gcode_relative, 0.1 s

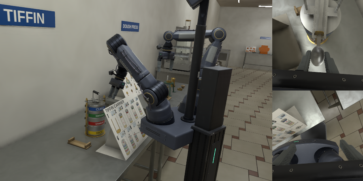R 280 -101 433, 0 0 -100, 0 -100 0, 110. L 452 213 237, 0 43 -90, 100 -1 0, 33. Base. Camera -731 1037 684, 72 -64 -26, -64 -76 7

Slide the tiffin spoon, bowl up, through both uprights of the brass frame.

T2 G91 G1 X0.3 Y3.3 Z-0.4 A0.0 B0.0 C0.0 S0.8
